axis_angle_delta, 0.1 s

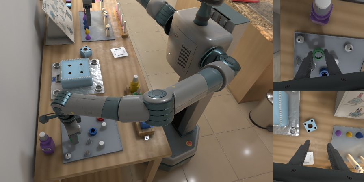R 458 -498 1067, 0 0 -100, -26 -96 0, 56. L 752 139 900, 0 0 -100, 6 -100 0, 36. Base. Camera 768 632 1767, -35 -55 -75, -89 45 9

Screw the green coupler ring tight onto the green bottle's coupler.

right position: 0.0 0.0 0.0
left position: -2.5 -0.5 5.8; rotation: 0.01 0.01 1.00 6.0; gripper: 2.6
